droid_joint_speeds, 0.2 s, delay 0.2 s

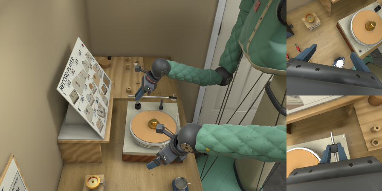R joints 7 -5 -32 109 -15 -90 27, 668 73 975, 50 1 -86, 2 -100 0, 21. L joints -2 92 -31 120 81 -31 -14, 565 514 1050, 37 -33 -87, -67 -75 0, 110. Torso joints 943. Base. Camera 640 1101 1790, 0 -79 -62, -100 -3 4

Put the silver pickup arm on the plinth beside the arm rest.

[-0.02, 0.01, 0.00, -0.02, -0.01, 0.04, 0.01, 1.00, 0.00, 0.00, 0.00, 0.00, 0.00, 0.00, 0.00, 0.00, 0.000, 0.000, 0.000, 0.00]
